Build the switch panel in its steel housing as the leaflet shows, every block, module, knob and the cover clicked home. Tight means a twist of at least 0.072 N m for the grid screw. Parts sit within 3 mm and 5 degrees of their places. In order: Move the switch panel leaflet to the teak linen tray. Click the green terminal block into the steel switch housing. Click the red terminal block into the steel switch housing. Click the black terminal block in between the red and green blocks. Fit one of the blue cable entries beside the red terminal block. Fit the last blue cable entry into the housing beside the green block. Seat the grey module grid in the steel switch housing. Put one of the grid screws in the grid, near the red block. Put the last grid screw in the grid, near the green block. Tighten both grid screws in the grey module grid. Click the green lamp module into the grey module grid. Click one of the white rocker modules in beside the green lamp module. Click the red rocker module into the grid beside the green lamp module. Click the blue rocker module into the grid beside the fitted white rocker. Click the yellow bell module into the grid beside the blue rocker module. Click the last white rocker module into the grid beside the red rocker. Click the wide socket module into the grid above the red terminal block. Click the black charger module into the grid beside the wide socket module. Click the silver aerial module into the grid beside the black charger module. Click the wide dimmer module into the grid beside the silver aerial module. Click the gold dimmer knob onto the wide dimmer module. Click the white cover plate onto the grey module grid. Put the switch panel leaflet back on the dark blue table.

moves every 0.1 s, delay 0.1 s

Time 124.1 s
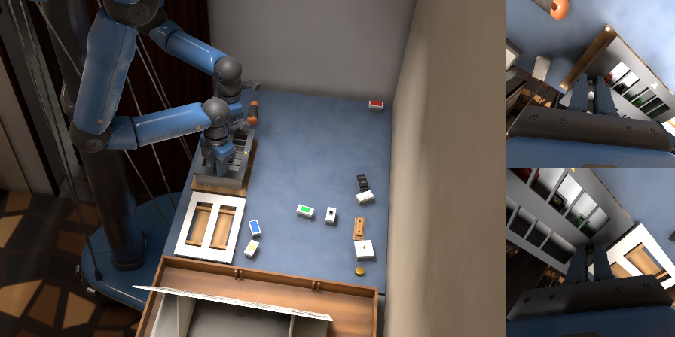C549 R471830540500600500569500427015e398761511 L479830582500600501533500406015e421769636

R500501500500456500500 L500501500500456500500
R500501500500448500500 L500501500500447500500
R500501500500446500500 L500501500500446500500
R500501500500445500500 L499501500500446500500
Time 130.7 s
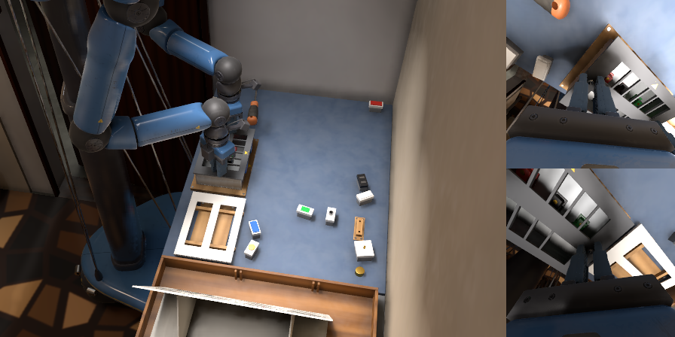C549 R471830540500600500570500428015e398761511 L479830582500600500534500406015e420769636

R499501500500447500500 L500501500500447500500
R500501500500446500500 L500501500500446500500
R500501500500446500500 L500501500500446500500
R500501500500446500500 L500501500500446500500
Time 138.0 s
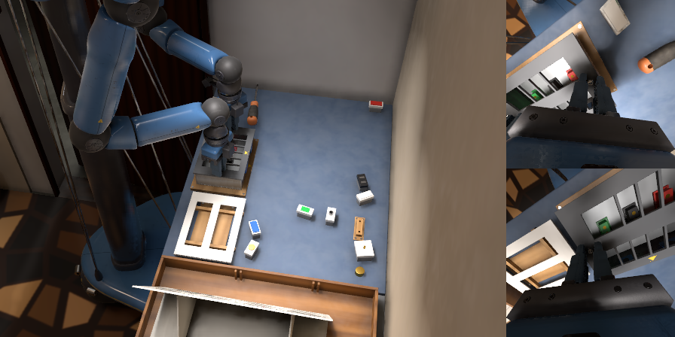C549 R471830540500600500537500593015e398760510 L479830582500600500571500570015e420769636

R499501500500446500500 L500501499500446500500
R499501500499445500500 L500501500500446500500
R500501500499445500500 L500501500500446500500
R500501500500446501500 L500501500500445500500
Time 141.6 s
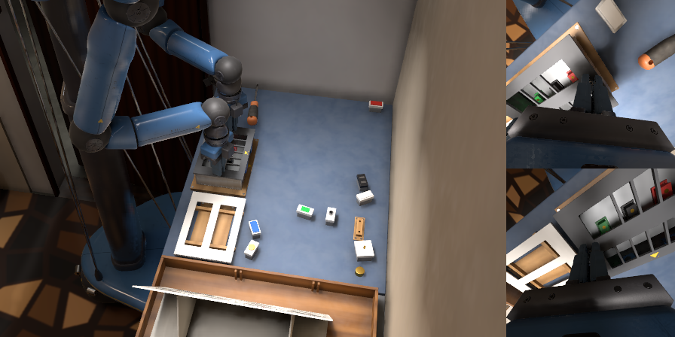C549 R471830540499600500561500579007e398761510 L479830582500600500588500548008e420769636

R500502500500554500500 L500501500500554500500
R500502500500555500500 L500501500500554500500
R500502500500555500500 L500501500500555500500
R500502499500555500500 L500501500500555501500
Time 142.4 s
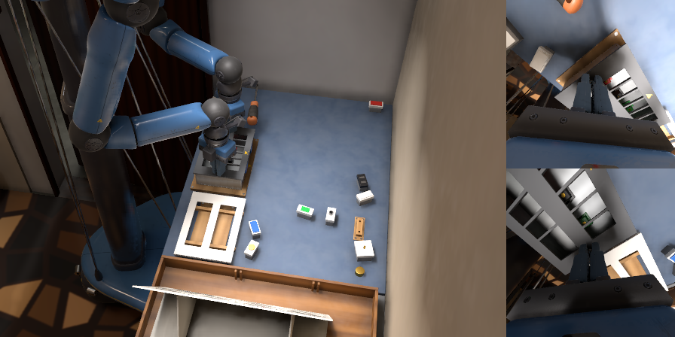C549 R471830540500600501581501441007e397760511 L479830582499600500550501413008e421769636

R500502500500502500500 L500501500500502500500
hold
R500502500500500500510 L500501500500500500510
R500502500500500500508 L501501500500500500508
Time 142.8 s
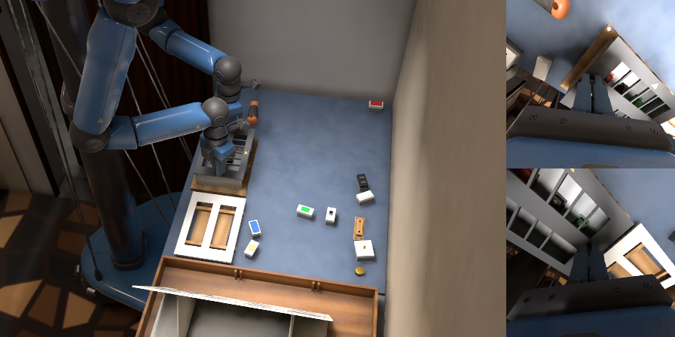C549 R471830540500600500568500427007e398761510 L479830582500600501532500405007e420769636

hold
hold
hold
R500501500
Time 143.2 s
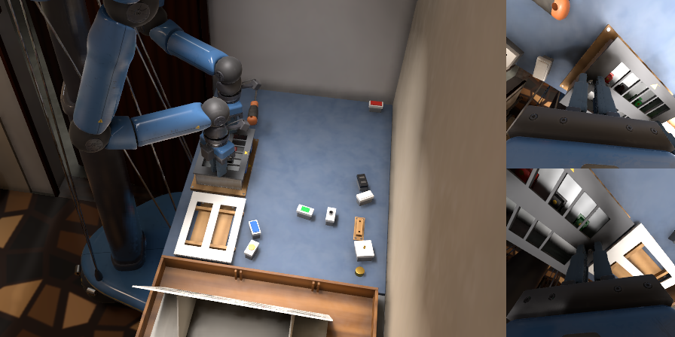C549 R471830540500600500568500427015e398761510 L479830582500600501532500405015e420769636

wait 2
L499501500500477500500
L499502500500453500500
L500502500500446500500
L500501500500450500485
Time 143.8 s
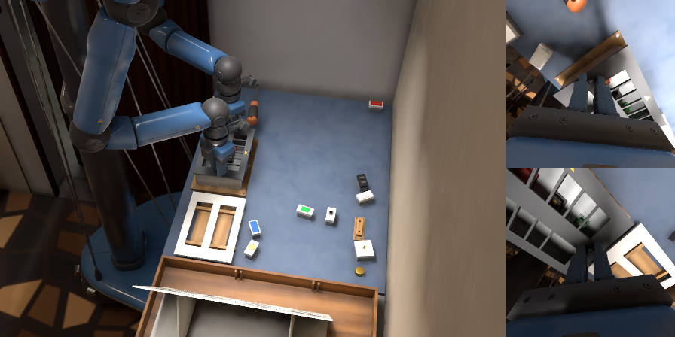C549 R471830540500600500568500427015e398761510 L479830582500600500563500422015e420769636

L500501499500469500500
L500501500500489500500
L500501500
L500501500500504500500
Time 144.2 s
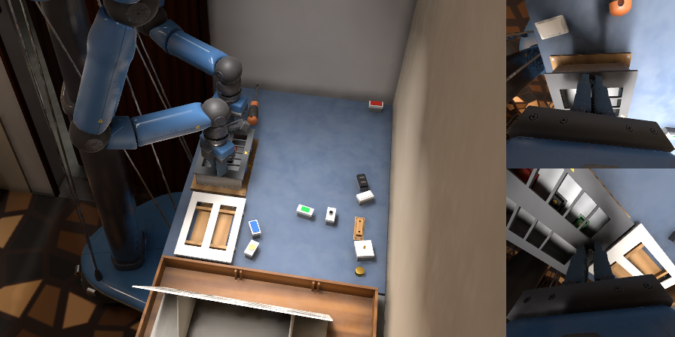C549 R471830540500600500568500427015e398761510 L479830582500600500592500460008e421769636

L500501500500523500500
L500501500500544500500
L500501500500553500500
L500501500500551500500
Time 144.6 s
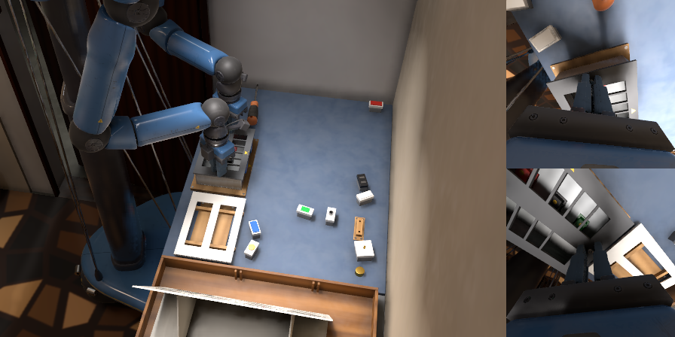C549 R471830540500600500568500427015e398761510 L479830582500600500573500432008e420769636

L500501500500532500500
L500501500500511500500
hold
hold
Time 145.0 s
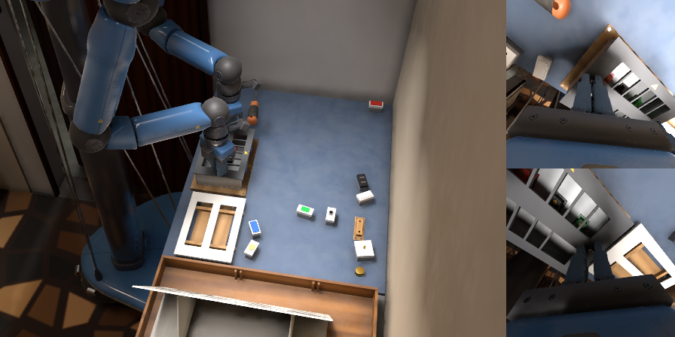C549 R471830540500600500568500427015e398761510 L479830582500600501533501406007e420769636

L500501500500500500510
L500501500500500500508
hold
hold
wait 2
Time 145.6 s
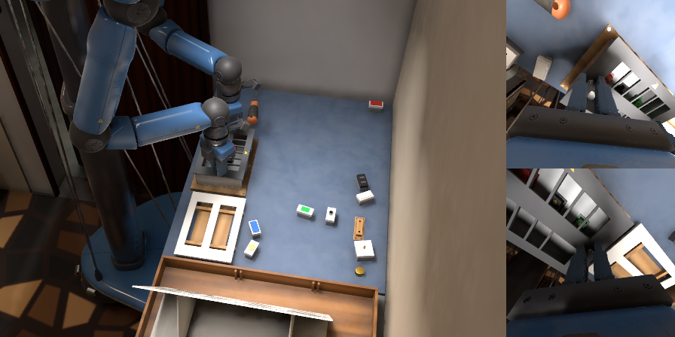C549 R471830540500600500568500427015e398761510 L479830582500600501533501406017e420769636

hold
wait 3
R500501500500478500500 L500501500500479500500
R500501500500456500500 L500501500500457500500
R500501500500449500500 L500501500500449500500
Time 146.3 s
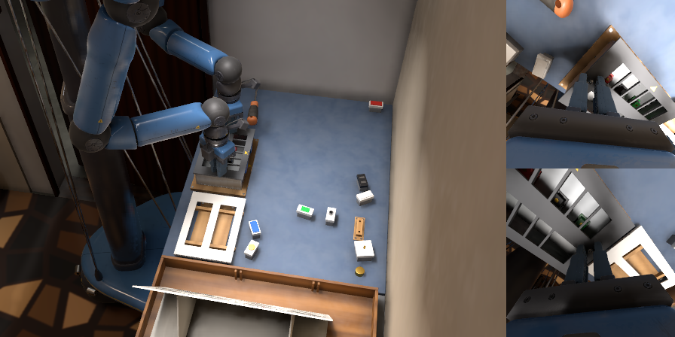C549 R471830540500600500577500437015e398761510 L479830582500600501545501411015e420769636

R500501500500449500500 L500502500500449500500
R500501500500449500500 L500502499500449500500
R500501500500449501500 L500501499500449500500
R500501500500449501500 L500501500500448500500
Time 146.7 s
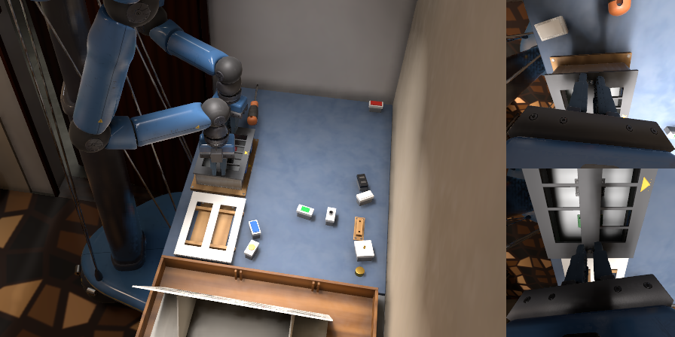C549 R471830540500600500600500509015e398760510 L479830582500600500595500468015e420769636

R500501500500449500500 L500501500500448500500
R500502500500449500500 L500501500500449500500
R500502500500449500500 L500501500500449500500
R500501500500449500500 L500501500500449500500
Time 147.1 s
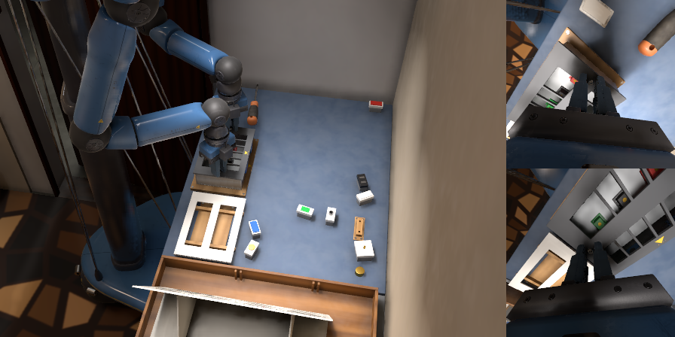C549 R471830540500600500571500570015e398761510 L479830582500600500593500536015e420769636

R500501500500452500485 L500501500500453500485
R500501500500470500500 L500501500500471500500
R500501500500490500500 L500501500500490500500
hold
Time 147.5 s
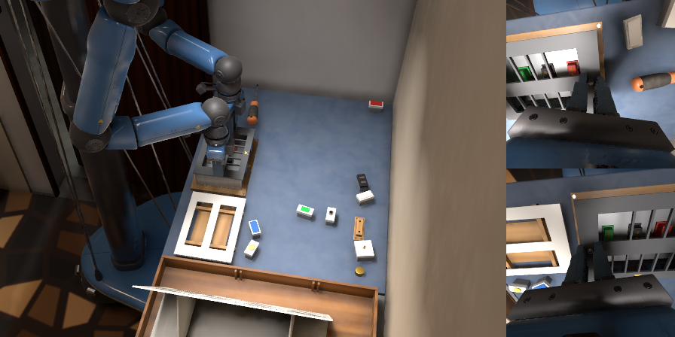C549 R471830540500600500505500600009e398761510 L479830582500600500545500589011e420769636

L500501499500500500500
hold
R500501500500504500500 L500501499500504500500
R500501500500522500500 L500501499500522500500
R500501500500541500500 L500501500500541500500
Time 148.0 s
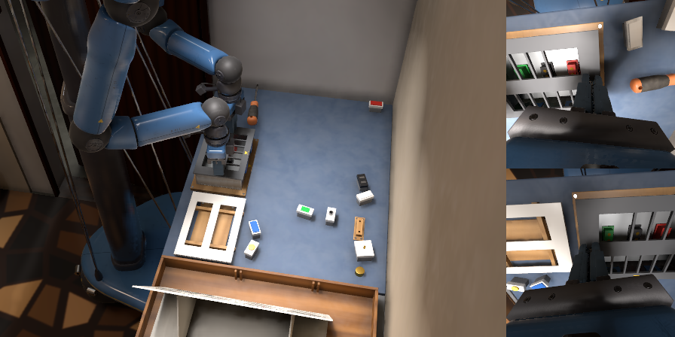C549 R471830540500600500504500600007e398761510 L479830582500600500544500590008e420769636

R500502500500550500500 L500501500500550500500
R500502500500552500500 L500501500500552500500
R500502500500551500500 L500501500500552500500
R500502500500551500500 L500501500500552500500
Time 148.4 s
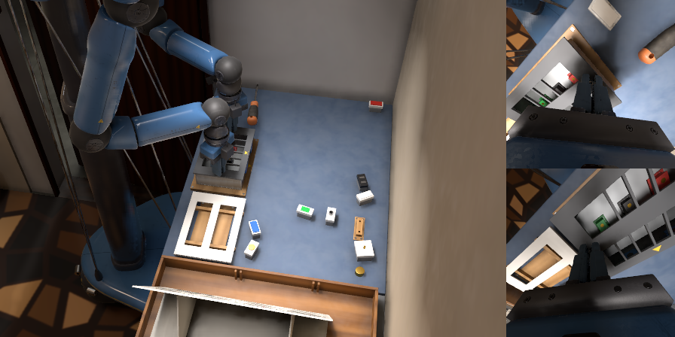C549 R471830540499600500569501573007e398761510 L479830582500600500592500539008e420769636

R500502500500552500500 L500501500500551500500
R500502500500552500500 L500501500500551500500
R500502500500552500500 L500501500500552501500
R500502500500552500500 L500501499500552501500
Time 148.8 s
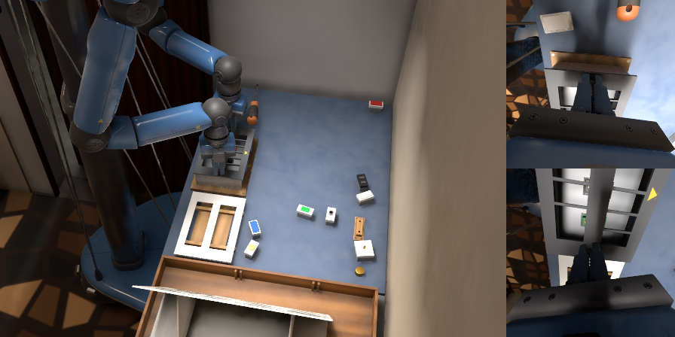C549 R471830540499600500600501503007e398761511 L479830582500600500593500463007e420769636

R500502499500551500500 L500501500500551500500
R500502499500548500500 L500501500500548500500
R500502500499530500500 L500501500500530500500
R500502500499511500500 L500501500500511500500
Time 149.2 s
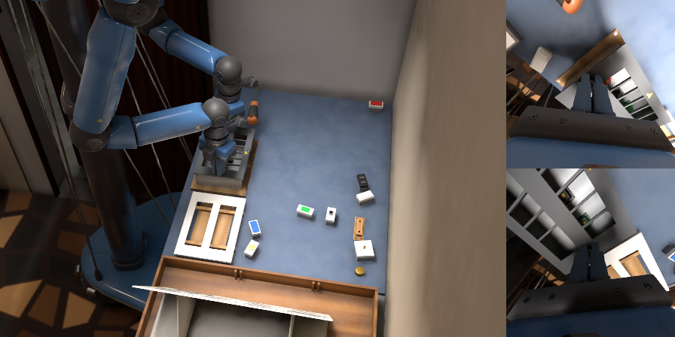C549 R471830540500600501580501440007e398761511 L479830582500600500549500413008e421769636

hold
hold
R500502500500500500510 L500501500500500500510
R500502500500500500508 L500501500500500500508
hold
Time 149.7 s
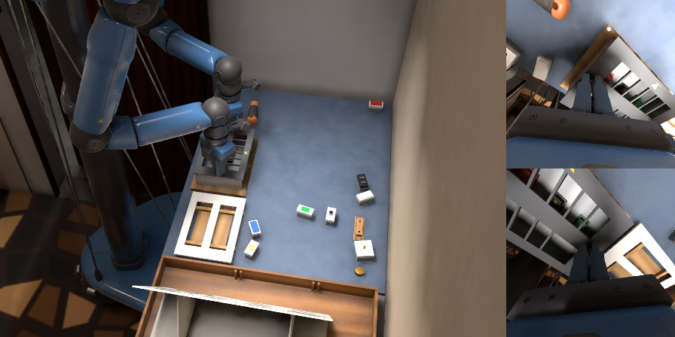C549 R471830540500600500568500427007e398761510 L479830582500600500532501405007e420769636

hold
R500501500
hold
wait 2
L500502500500475500500
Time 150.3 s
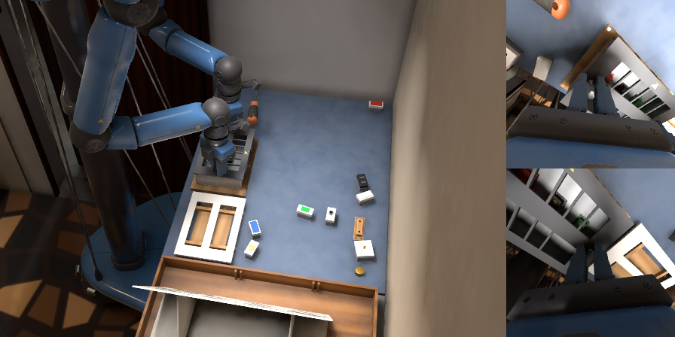C549 R471830540500600500568500426015e398761510 L479830582500600501532501405015e420769636

L500502499500450500500
L500501499500442500500
L500501500500442500500
L500501500500442500500
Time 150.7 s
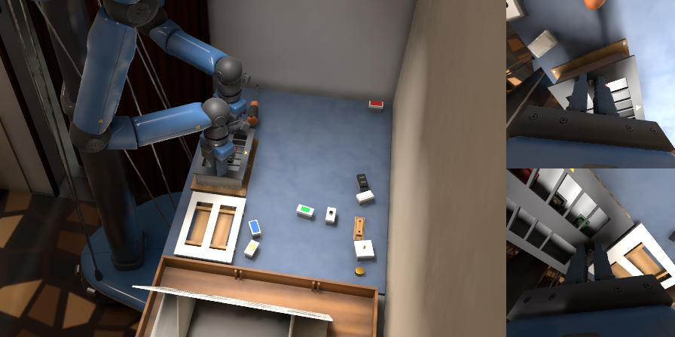C549 R471830540500600500568500427015e398761510 L479830582499600500580501440015e421769636

L500501500500442500500
L500501500500442500500
L500501500500441500500
L500501500500441500500
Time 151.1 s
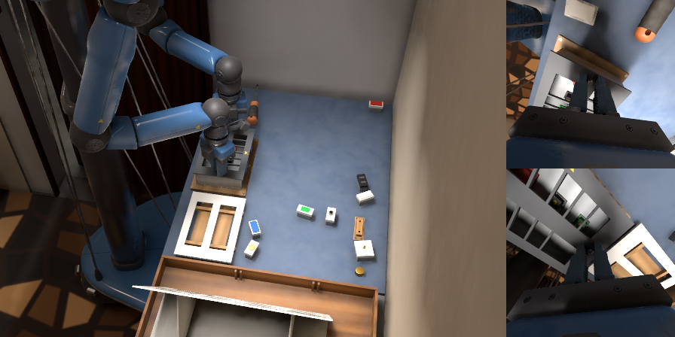C549 R471830540500600500568500427015e398761510 L479830582499600500599501513015e420769636

L500502500501442500500
L500502500501442500500
L500501500500442500500
L500501500500441500500
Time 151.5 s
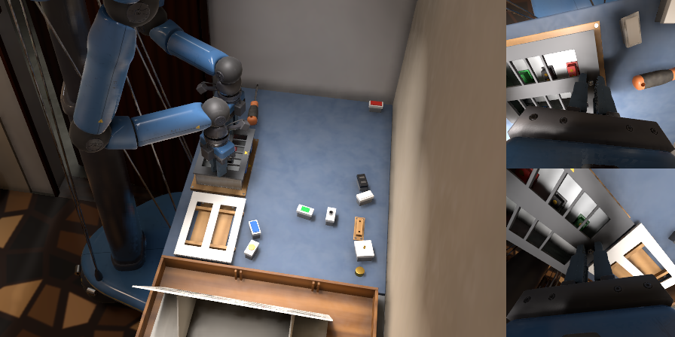C549 R471830540500600500568500427015e398761510 L479830582500600500542500591015e420769636

L500501500500441500500
L500501500500442499500
L500501500500446499485
L500501500500466500500
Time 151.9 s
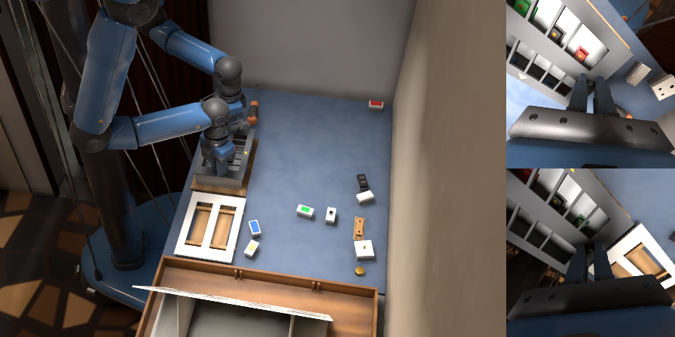C549 R471830540500600500568500427015e398761510 L479830582500600500455500589015e420769636

hold
hold
L500502500500500500500
hold
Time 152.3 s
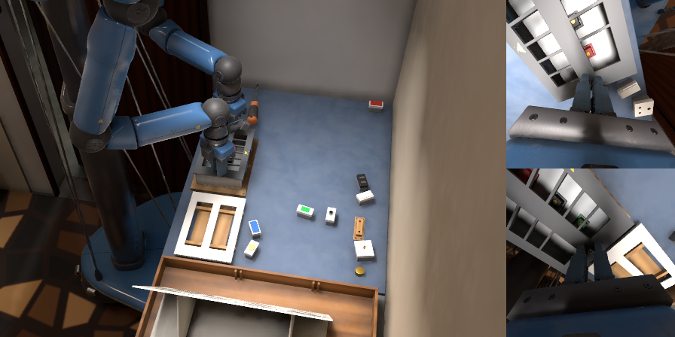C549 R471830540500600500568500427015e398761510 L479830582500600500431500572008e420769636

L500502500500504500500
L500502500500525500500
L500502500500547500500
L500502500500557500500
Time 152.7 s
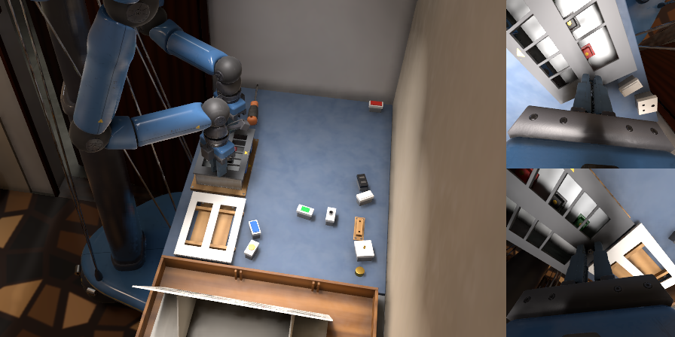C549 R471830540500600500568500427015e398761510 L479830582500600500443500582008e420769636

L500502500500560500500
L500502500500560500500
L500502499500559500500
L501502499500559500500
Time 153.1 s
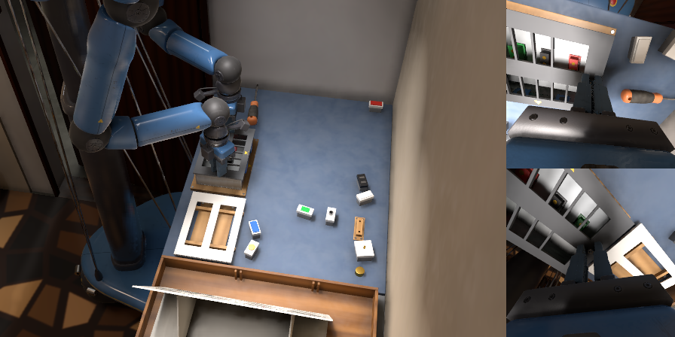C549 R471830540500600500568500427015e398761510 L479830582500600500527500596008e420769636

L500502499500559501500
L500502499500559501500
L500502499500559500500
L500502500500559500500
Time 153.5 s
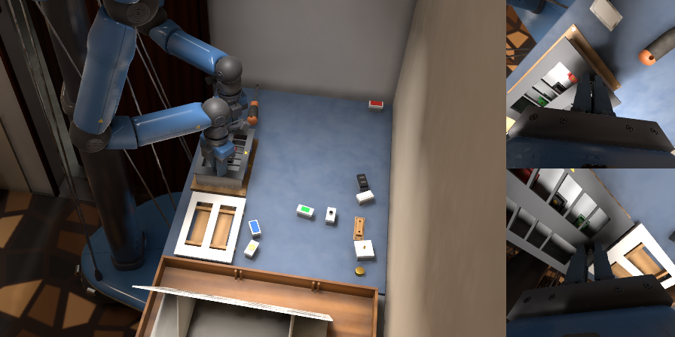C549 R471830540500600500568500427015e398761510 L479830582499600500592500540008e421769636

L500502500500559500500
L500502500500559500500
R500501500 L500502500500559500500
L500502500500559500500
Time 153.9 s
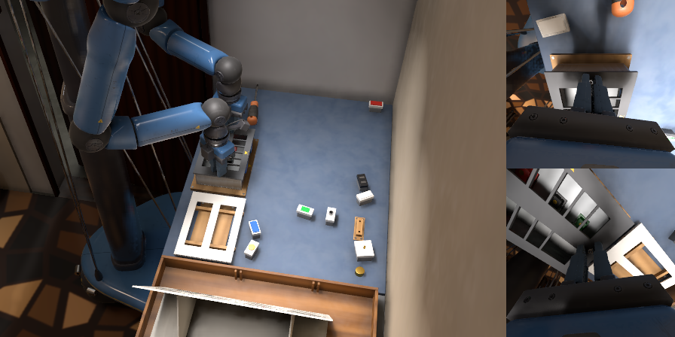C549 R471830540500600500568500427015e398761510 L479830582500600500593500464008e421769636

L500502500500555500500
L500502500500534500500
L500502500500512500500
hold
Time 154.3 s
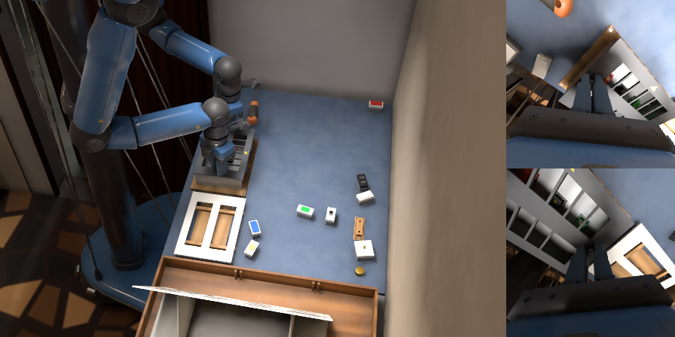C549 R471830540500600500568500427015e398761510 L479830582500600500534500406008e420769636

hold
L501502500500500500510
L501502500500500500508
hold
hold
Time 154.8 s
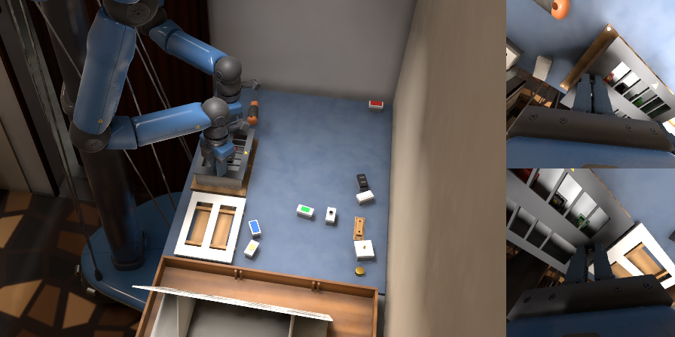C549 R471830540500600500568500427015e398761510 L479830582500600501532500405012e420769636

hold
hold
hold
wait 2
R502492499 L499493501500499500500
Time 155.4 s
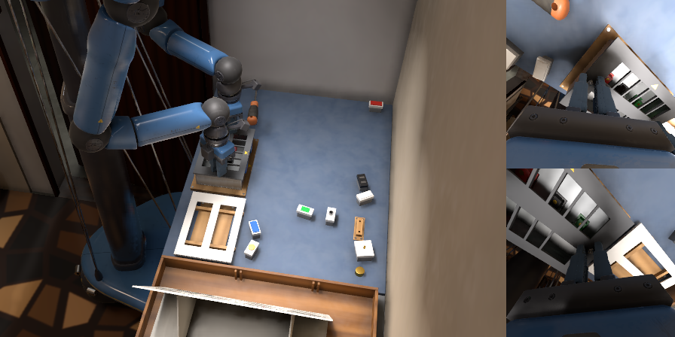C549 R471830540500600500568500427015e398761510 L479830582500600500532500405015e420769636

R506484497500499500540 L499485505500498500500
R518484491500496500500 L499488516500493500500
R532489485500493500500 L499495529500488500500
R542494481500491500500 L499500539500485500500
